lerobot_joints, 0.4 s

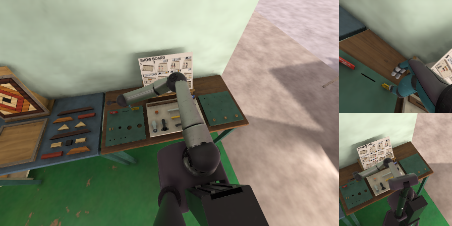R joints -3 85 63 79 58 -64 -82, 591 347 968, 3 0 -100, 100 0 3, 26, tips 15 26 125, 24 67 126, 6 67 126, -10 40 66, -21 39 59. Torso joints 880. Base. Head -12 60. Camera 9 142 1748, 49 -10 -87, -20 -98 0
{"j1.pos": -3.3, "j2.pos": 85.4, "j3.pos": 63.1, "j4.pos": 78.9, "j5.pos": 57.5, "j6.pos": -63.6, "j7.pos": -82.0, "grip.pos": 27, "thumb_x.pos": 14.7, "thumb_y.pos": 26.2, "thumb_z.pos": 124.8, "index_x.pos": 23.9, "index_y.pos": 67.1, "index_z.pos": 125.7, "middle_x.pos": 6.0, "middle_y.pos": 67.2, "middle_z.pos": 125.5, "ring_x.pos": -9.9, "ring_y.pos": 40.4, "ring_z.pos": 65.9, "little_x.pos": -21.0, "little_y.pos": 39.5, "little_z.pos": 59.3, "t1.pos": 879.8, "forward.pos": 0.0, "left.pos": 0.0, "turn_left.pos": 0.0, "pan.pos": -11.5, "tilt.pos": 60.1}

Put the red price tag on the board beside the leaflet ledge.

{"j1.pos": -22.1, "j2.pos": 91.4, "j3.pos": 66.4, "j4.pos": 54.5, "j5.pos": 63.0, "j6.pos": -64.9, "j7.pos": -89.6, "grip.pos": 27, "thumb_x.pos": 14.7, "thumb_y.pos": 26.3, "thumb_z.pos": 124.8, "index_x.pos": 23.9, "index_y.pos": 67.0, "index_z.pos": 125.7, "middle_x.pos": 6.0, "middle_y.pos": 67.2, "middle_z.pos": 125.6, "ring_x.pos": -10.0, "ring_y.pos": 40.4, "ring_z.pos": 66.0, "little_x.pos": -20.6, "little_y.pos": 39.5, "little_z.pos": 59.3, "t1.pos": 882.9, "forward.pos": 0.0, "left.pos": 0.0, "turn_left.pos": 0.0, "pan.pos": -11.5, "tilt.pos": 60.1}
